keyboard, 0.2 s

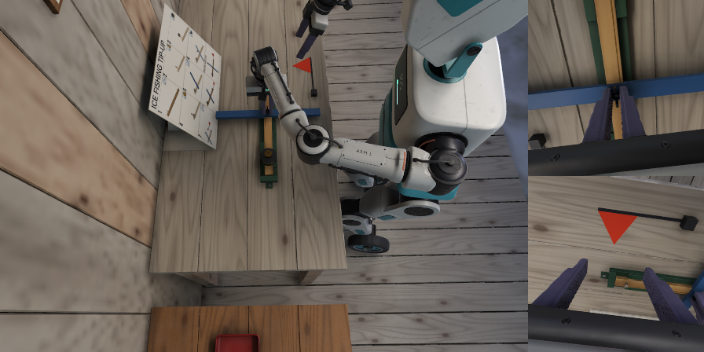R 95 951 908, -34 94 0, 0 0 -100, 89. L -27 1023 679, 0 100 0, -100 0 -4, 13. Base. Camera 1074, -4 92 38, 100 4 0

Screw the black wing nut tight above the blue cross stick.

L> f1 e23 x13
